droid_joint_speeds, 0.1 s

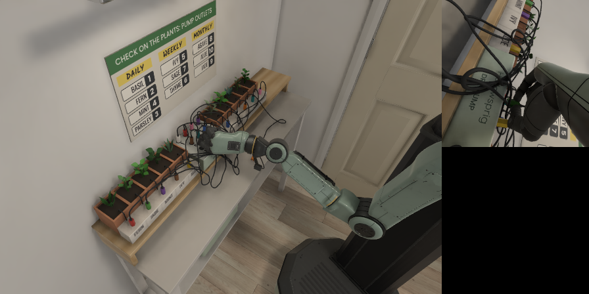R joints 68 5 109 33 -29 -103, 355 -597 186, 2 -98 -18, 97 -3 23, 0, tips 21 42 128, 25 67 130, 8 54 76, -14 51 67. Torso joints 580. Base. Camera 733 48 884, -39 -57 -72, -83 56 0

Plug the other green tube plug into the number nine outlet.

[0.01, 0.00, -0.04, 0.06, 0.03, -0.07, 1.00, 0.000, 0.000, 0.000, 0.000, 0.000, 0.000, 0.000, 0.000, 0.000, 0.000, 0.000, 0.000, 0.000, 0.000, 0.000, 0.00]
